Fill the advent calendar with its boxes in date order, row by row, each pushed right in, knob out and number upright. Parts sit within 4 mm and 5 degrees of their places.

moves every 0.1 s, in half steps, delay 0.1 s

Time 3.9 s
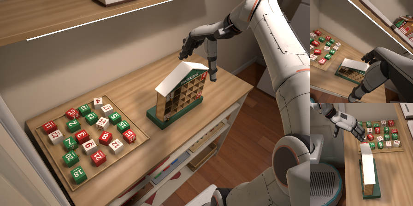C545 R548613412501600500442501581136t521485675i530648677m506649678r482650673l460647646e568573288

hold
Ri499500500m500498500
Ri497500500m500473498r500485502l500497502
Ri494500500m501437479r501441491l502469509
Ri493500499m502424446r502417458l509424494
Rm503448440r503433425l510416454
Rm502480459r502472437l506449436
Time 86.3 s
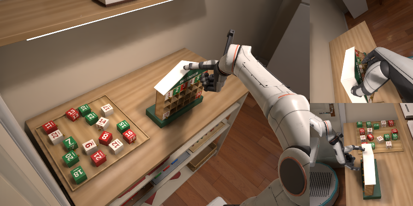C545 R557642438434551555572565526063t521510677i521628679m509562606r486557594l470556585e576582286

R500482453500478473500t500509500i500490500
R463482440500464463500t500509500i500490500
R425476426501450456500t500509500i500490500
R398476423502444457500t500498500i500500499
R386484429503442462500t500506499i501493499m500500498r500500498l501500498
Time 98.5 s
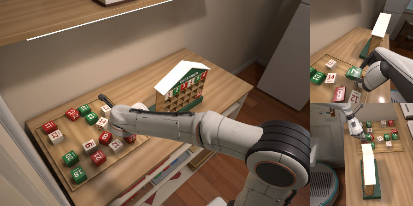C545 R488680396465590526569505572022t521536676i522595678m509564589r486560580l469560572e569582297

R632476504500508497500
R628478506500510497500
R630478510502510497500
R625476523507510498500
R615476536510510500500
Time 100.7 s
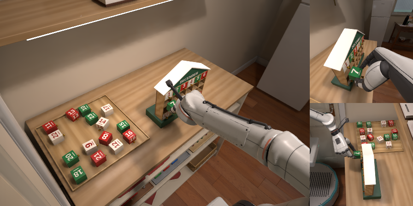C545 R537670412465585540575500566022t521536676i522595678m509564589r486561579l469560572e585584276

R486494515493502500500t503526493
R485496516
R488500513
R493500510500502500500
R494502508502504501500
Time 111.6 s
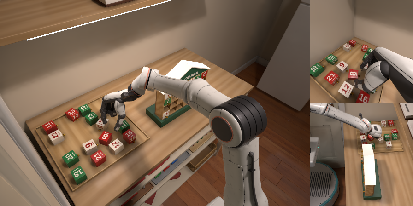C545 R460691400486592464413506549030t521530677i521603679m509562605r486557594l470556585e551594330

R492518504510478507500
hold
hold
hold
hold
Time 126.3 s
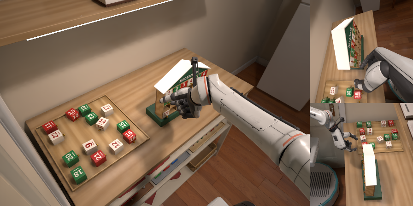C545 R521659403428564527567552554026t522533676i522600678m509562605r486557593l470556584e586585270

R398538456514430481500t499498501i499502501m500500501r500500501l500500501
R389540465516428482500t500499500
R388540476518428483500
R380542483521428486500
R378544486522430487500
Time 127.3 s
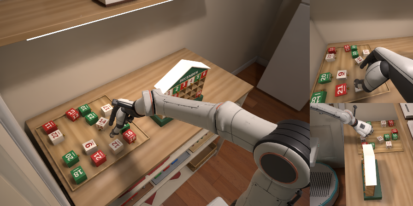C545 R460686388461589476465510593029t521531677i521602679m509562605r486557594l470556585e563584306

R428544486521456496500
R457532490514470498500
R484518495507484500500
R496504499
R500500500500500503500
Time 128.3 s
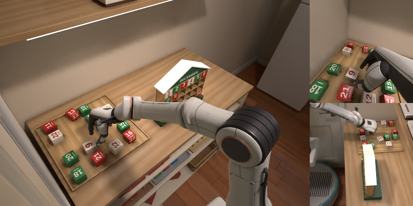C545 R447695385473594479439500579029t522531677i521602679m509562605r486557594l470556585e554587313

hold
R503496500
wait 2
R495506494
R486516489
R486528489
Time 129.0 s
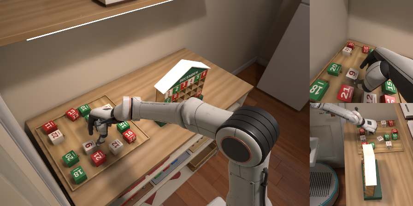C545 R445697384473594479439500579029t522531677i521602679m509562605r486557594l470556585e553587313

R492532494
R498528496502502501500
R501522498
R503512500
R503504500500500500500
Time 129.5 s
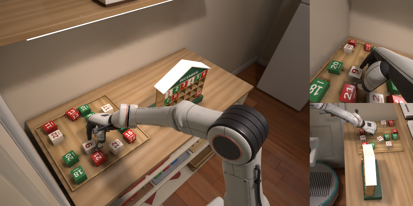C545 R444704384473594479439500580029t522531677i521602679m509562605r486557594l470556585e550589315

hold
hold
Rt500503500i500495499
Rt500505500i500493499
Rt500505500
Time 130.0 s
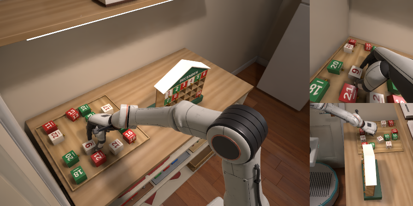C545 R444704384473594479439500580025t522534677i522598678m509562605r486557594l470556585e550589315

Rt500504500i500495500
Rt500504499i500495499r500500499l500500499
Rt501514497i502486497m500500496r500500496l500500496
R503498500t501523493i503477493l501500496
Rt502525493i503476493m500500495r500500496l501501496
R503494500t502526493i503475492m500500495r500500496l501501496
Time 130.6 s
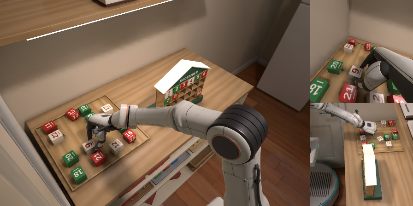C545 R444704384473594479439500580020t521537676i522596678m509562601r486557590l470556581e550589315

R503478500r500500496
R504458498i504475493m500500496r500501496l500501497
R510442500499504502500m500500496r500501496l500501497
R522440501496510502500
R558442506493520500500m500500496r499501496l500501497
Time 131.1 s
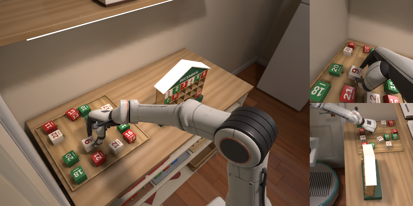C545 R446693384471593479442500582020t521537676i522596678m509562594r486558584l470558576e555586311

R596454509490530497500
R623460512488536496500m500501497r499501497l500501497
R632468514489536494500
R635474513492536491500m500502498r500502499
R639476511493538490500
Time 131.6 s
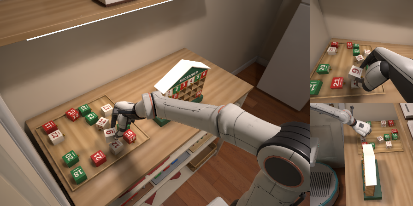C545 R477683387466592481471509595021t521537676i522596678m509563590r486559580l469559572e574582295

R638476513496540489500
R639478514497542490500
R638480519498544489500
R634480525500546487500
R630478537501548488500
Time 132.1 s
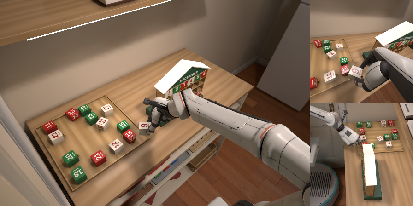C545 R513677391466594493512512599021t521537676i522596678m509564589r486560580l469559572e585584277

R627478550503548490500
R618480563506546489500
R611480575507548490500
R598482586509546492500
R587484597512546494500
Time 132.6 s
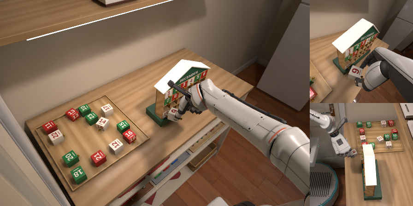C545 R544671410472595511553506584021t521537676i522596678m509564589r486560580l469559572e581583277

R567488598514540498500
R546492589513536500500
R521494568510528503500
R503498542508518503500
R498500519
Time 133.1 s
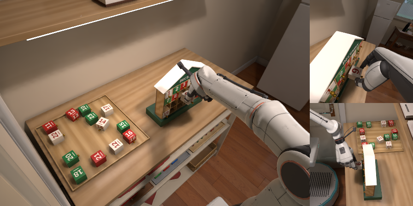C545 R555669430475593526575501566021t521537676i522596678m509564589r486560580l469559572e576582292

R498500506
hold
R498500499503500500500
hold
R501498498
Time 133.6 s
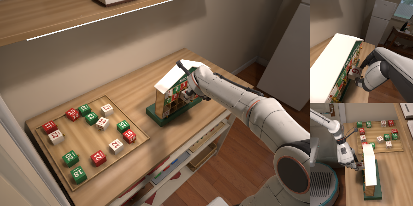C545 R555669431476593528575500566021t521537676i522596678m509564589r486560580l469559572e576582292

hold
R497500500500504497500
R493500502499506494500
R491498506t503525493r499501499
R491498508
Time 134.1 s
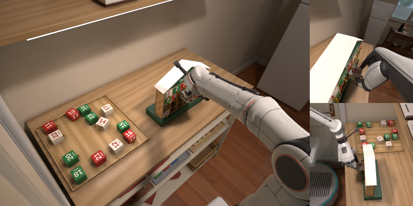C545 R554669432479593529577498564021t521537676i522596678m509564589r486560580l469559572e575582294

R491502508498502499500
R492502507500504500500
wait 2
R499502502500500500500
hold
R498502503
R491502508t505525494r500501500
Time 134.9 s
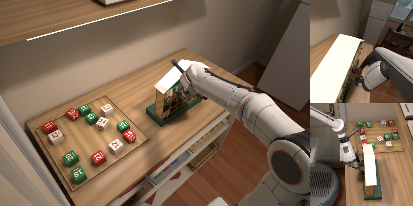C545 R553669433480594529578498562021t520537676i522596678m509564589r485561579l469559572e574582297

R486504515500502500500
R481504518
R480504520
R486506515
R490506510t508525494
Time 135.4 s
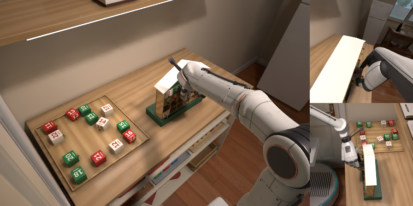C545 R550669436480594529579498561021t519537676i521596678m509564589r486561580l469559572e573582300

hold
hold
R499502502t506519496i503481495
R503500500t502506499i501493499
R504500498t499500500i500501500l500500501
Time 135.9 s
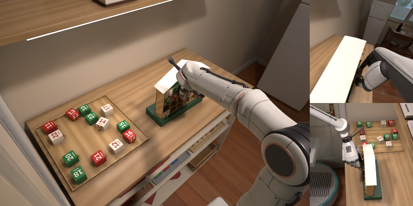C545 R550669436480594529579498561022t520537676i522596678m509564589r486561580l469559572e573582300

R506498495t499499500i500501500l500500501
R515500484499504504500t499499500i500502500l501500500
R525500474498508509500t499498500i500502500l500500499
R530496467497512510500t500495500i500505500m500499502r500499502l501499501
R525490466496516515500t501489500i500510500m500499508r500500505l500500504
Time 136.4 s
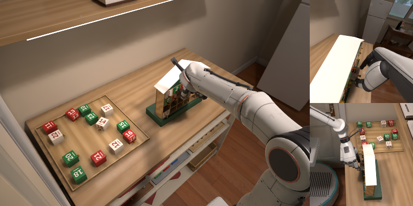C545 R553669432477593529581502558026t519534677i522599678m509564589r485561580l468559572e575582295

R508476466494526525500t502485500i500515500m500499508r500499506l501498505
R488462469491536536500t501483500i500517500m500500509r500499504l501497508
R475448466488546546500t501484500i500516500m500499508r500496506l501498506
R470442463486550552500m500499507r500497507l500501504
R470442463484550551500r500498505l501500502
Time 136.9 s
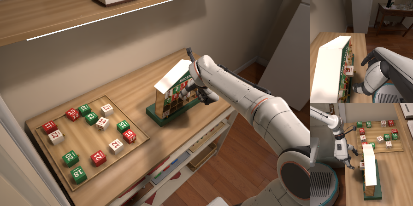C545 R551660424459585534590532528060t521511677i521623678m509562603r486558589l469556581e577582288

R472446467487546548500r500500503l501500502
R477462480490532537500r500500502
R479480494492522524500l501499501
R477502520495512514500l501499501
R473518540
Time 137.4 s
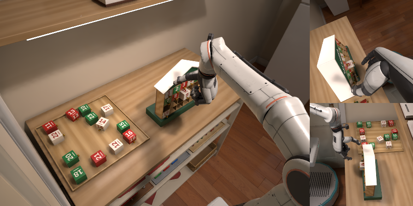C545 R544649419446572544578562495064t521507677i521625678m509562605r486557594l470556584e577582289

R476522542
R482518531
R492508514
hold
R501496498
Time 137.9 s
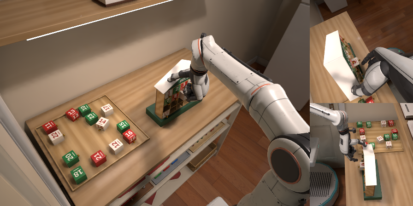C545 R539654427445571544578563495064t521508677i521625678m509562605r486557594l470555584e575582296

hold
R502500501
R503512510504498498500
R505524516506498495500
R508528513508496496500
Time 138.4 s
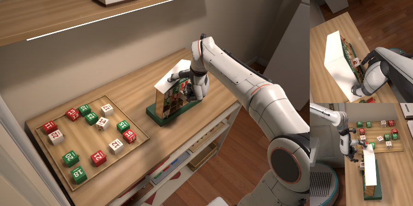C545 R540656429446571545579562497066t521506676i521625678m509562605r486557594l470555584e575582297

R510528507510492497500
R506524509512486504500t501507501
R498520513516482509500t500511501
R495516516516482512500t498513501
R491512518515482514500t497516501
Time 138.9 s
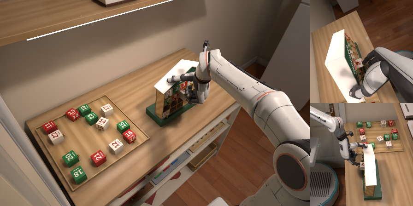C545 R540659431436561546574566515076t524498676i518631677m509562605r486557594l470555584e576582293

R492512521515480514500t497517501i504493501
R493512520518480513500t497518500i505491501
R495512516516484509500t497519500i505490501
R496510512511490506500t496520501i505489502
Rt496521501i506489502
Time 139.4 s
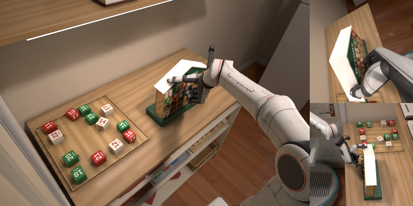C545 R539659434425550543564570530073t523501676i518630677m509562605r486557594l470555584e576582292

Rt496523501i506488502
R497502500497502498500t496524500i507488501
R500494493490510493500t496526500i507487502
R498474479489512494500t496526500i504488501
R500458467490508500500t497524499
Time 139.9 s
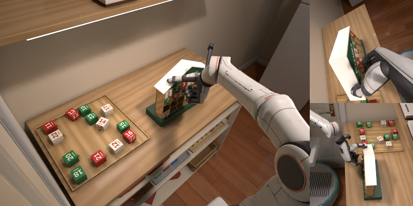C545 R538657432429555545568571520058t520511677i525618679m509562605r486557594l470555584e576582291

R504466475494504501500t498518499i499500500
Rt500505499i497507499
R498498499t502486501i496509499
Rt503482501
Rt502485501
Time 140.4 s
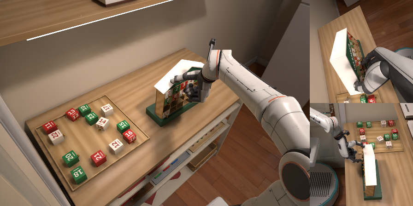C545 R539652429430556545568571517056t520515677i521624678m509562605r486557594l470555584e577582288

Rt501493500
R500500500
R498500499
Rt500499500
hold
hold
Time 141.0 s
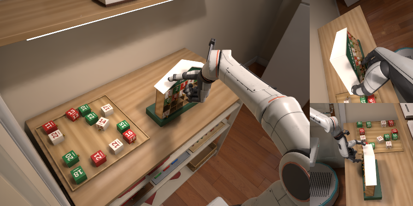C545 R538652429430556545568571517064t521508677i521625678m509562605r486557594l470555584e577582288

hold
R509492484t500505500i500494500
R516486469501498498500t500511500i500489500
R516484459500490490500t500511500i500488500
R502486457499480482500t500510500i500488500
R468482443498462476500t500509500i500489500
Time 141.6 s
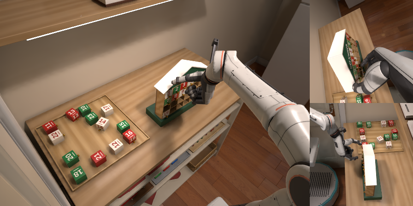C545 R541650421431560540571566523045t521520677i521611678m509562605r486557594l470555584e578582281

R431480428499446472500t500509500i500495500
R404480428499440472500t500498500
R388484433499436474500t501504499i501492499m500500499r500501498l500500499
R375494454501434478500t500502500i500498500m500500501r500501500l500500501
R370508480505434484500t500506499i500496499m499500500l501500500
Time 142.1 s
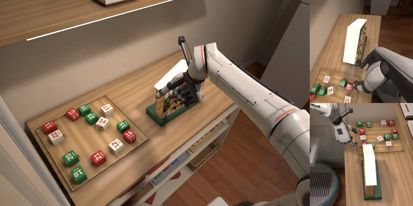C545 R516646402437577503563549560033t522527676i522601678m509562605r486557593l470555584e581582282

R364522511509434484500t500514498i501488498m500500497r500500497l500501497
R370534533511438486500t500502500i500499500m500500501r500499500l501500500
R374542545513440490500i499505501m500500502r500500501l500500501
R378548553516444492500r500500502
R382550557518448493500
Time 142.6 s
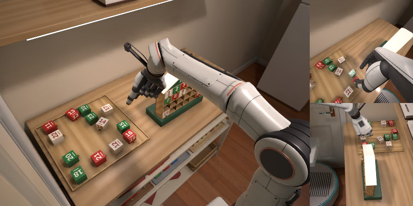C545 R482656410456587479525534591029t521531676i521602678m509562606r486557594l470556584e566583306

R382552557518450496500t500499500
R386556555520452497500
R386558555521452498500
R385560554521454498500
R389560552522454501500
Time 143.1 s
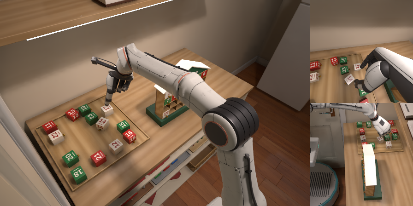C545 R452672425474593476481520596030t521530676i521603678m509562606r486557594l470556585e546596329

R391564549523454502500
R394566548526456502500
R406566539524458501500
R423562532522462501500
R452548521517470500500
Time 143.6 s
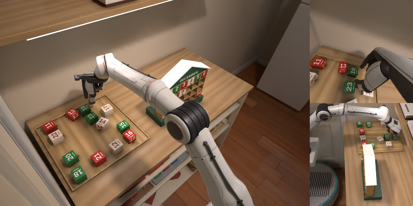C545 R426690437486598485443504582030t521530676i521603678m509562606r486557594l470556585e528617345

R476532509512480501500
R490514503506490502500
hold
R502500501
hold
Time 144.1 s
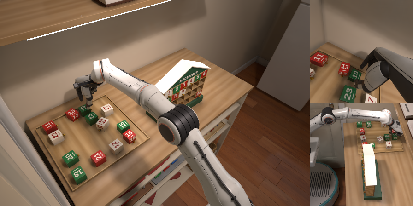C545 R423695438487599489435500576030t521530676i521603678m509562606r486557594l470556585e526621347

hold
hold
R504496501
hold
hold
hold
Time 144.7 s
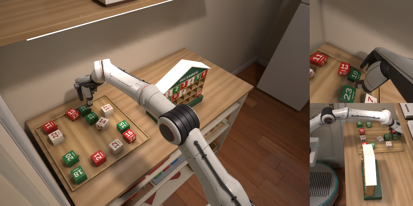C545 R423695438487599489436500577030t521530676i521603678m509562606r486557594l470556585e526621347

R491506488
R480514480500498500500
R476526479
R484530488
R493532492
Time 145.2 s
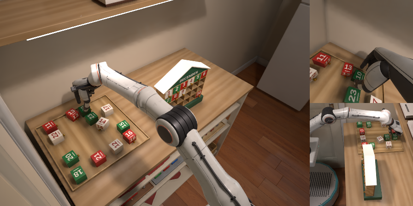C545 R419699435487599489435500576030t521530676i521603678m509562606r486557594l470556585e524623346

R498526496
R501514498
hold
hold
hold
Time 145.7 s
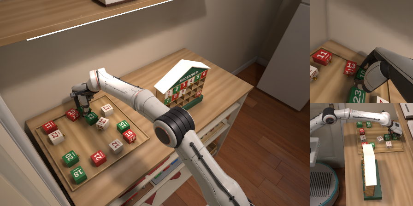C545 R418704434487599489435500576030t521530676i521603678m509562606r486557594l470556585e523624346

Rt500503500i500498500
Rt500505500i500496500
Ri500496500
Rt500504500i500496500
Rt500503500i500496500
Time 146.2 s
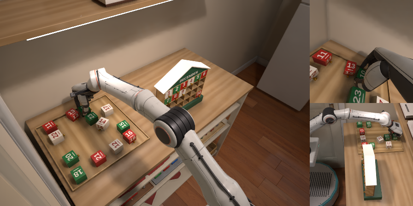C545 R418704435487599489435500576023t522535676i522599678m509562606r486557594l470556585e523624346

Rt500503500i500495500
Rt500504499i500495499m500500499
R503498500t501514497i502486497m500500496r500501496l501500497
Rt502523494i503477494m500499495r500500496
Rt502525493i503476493m500500495r500500496l501501496
R503494500t502526493i503475493m500500495r500500496l501501496
R503480500m500500496r500500496
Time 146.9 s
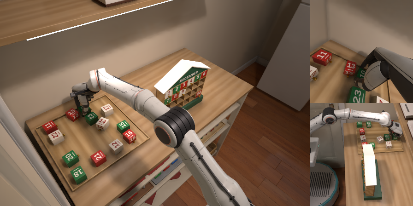C545 R418704435487599489435500576020t522537676i522596678m509561600r486557589l470556580e523624346

R504460498m500500496r500501496l500501497
R505440494502494501500m500500496r500501496l500501497
R508434486504488501500m500500496r500501496l500501497
R509442462502482501500m500500496r499501496l500501497
R509462432499474502500
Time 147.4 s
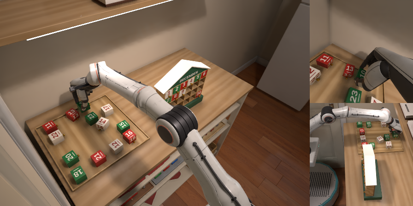C545 R419692433487599490431498572020t522537676i522596678m509561593r486558583l470558575e526617343

R507484400496466502500m500501497r499502498l500501498
R508502386494462501500
R513524400496464499500m500502499r500502498
R518540423497470498500
R514552458497480498500
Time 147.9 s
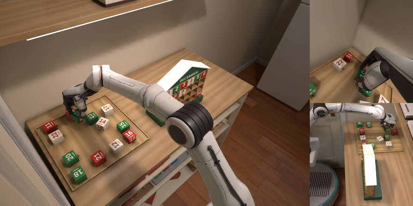C545 R421692407490598485412499548021t522537676i522596678m509563589r486560580l469559573e532606335

R509554482498490499500
R505548496
R503534500
R503516500500500500500
R503504500
